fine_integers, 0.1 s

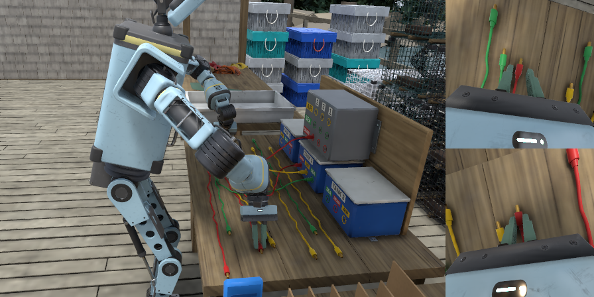R 343 -423 15, -2 -50 -86, -100 2 1, 14. L 342 389 50, 2 50 -87, 100 -3 1, 28. Base. Camera 72 -1358 738, 14 91 -38, 99 -14 3
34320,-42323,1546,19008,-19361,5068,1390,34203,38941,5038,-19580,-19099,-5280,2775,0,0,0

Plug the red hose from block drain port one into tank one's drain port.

34283,-42355,1355,19017,-19350,5026,0,34302,38941,4738,-19583,-19099,-5277,2775,-1,-1,1
